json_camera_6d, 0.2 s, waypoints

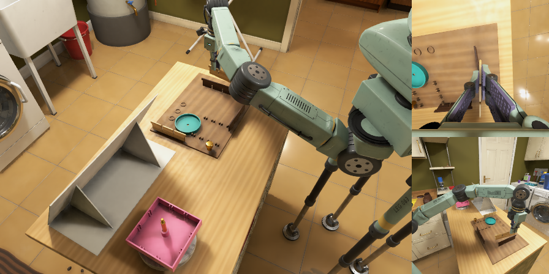R 36 -291 1212, -1 64 77, 59 -62 52, 3. Base. Camera 861, 0 -65 -76
{"arm": {"position": [0.036, -0.291, 1.212], "rotation": [-0.807, -0.459, 0.371, 0.590, -0.615, 0.523], "gripper": 0.003}, "base": [0.000, 0.000, 0.000]}

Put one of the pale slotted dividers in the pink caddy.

{"arm": {"position": [0.014, -0.222, 1.146], "rotation": [-0.658, -0.574, 0.487, 0.753, -0.498, 0.430], "gripper": 0.000}, "base": [0.000, 0.000, 0.000]}
